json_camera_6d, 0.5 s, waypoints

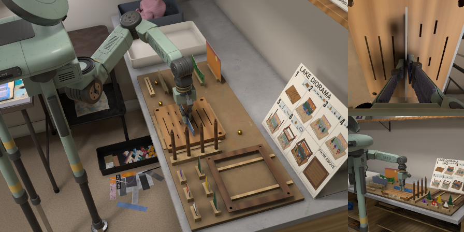R 53 6 1678, 9 77 63, -96 23 -14, 8. Base. Camera 1126, -9 -77 -63
{"arm": {"position": [0.053, 0.006, 1.678], "rotation": [0.259, 0.597, -0.760, -0.962, 0.233, -0.145], "gripper": 0.008}, "base": [0.000, 0.000, 0.000]}

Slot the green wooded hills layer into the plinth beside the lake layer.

{"arm": {"position": [0.051, -0.042, 1.656], "rotation": [0.259, 0.597, -0.759, -0.962, 0.234, -0.145], "gripper": 0.020}, "base": [0.000, 0.000, 0.000]}
